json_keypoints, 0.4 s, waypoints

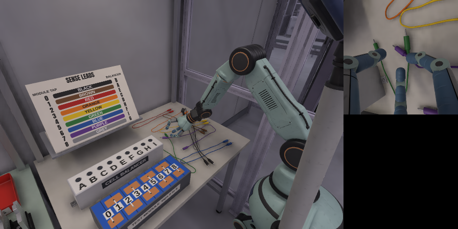R 575 55 58, 56 35 -75, -64 -39 -66, 33, tips 0 -35 146, 17 9 146, -16 9 147. Base. Camera -48 664 742, 60 -59 -54, -68 -73 3
{"arm": {"points": [507.4, 13.2, 148.2, 592.0, 65.7, 76.1, 558.2, 45.1, 40.9], "thumb": [0.0, -35.5, 146.4], "index": [16.8, 9.3, 146.2], "middle": [-16.4, 9.3, 146.5]}, "base": [0.0, 0.0, 0.000]}

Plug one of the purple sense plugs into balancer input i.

{"arm": {"points": [466.5, -35.7, 165.8, 534.9, 42.8, 100.6, 511.7, 13.5, 62.6], "thumb": [0.0, -35.0, 146.1], "index": [17.3, 9.1, 146.4], "middle": [-15.9, 9.5, 146.3]}}
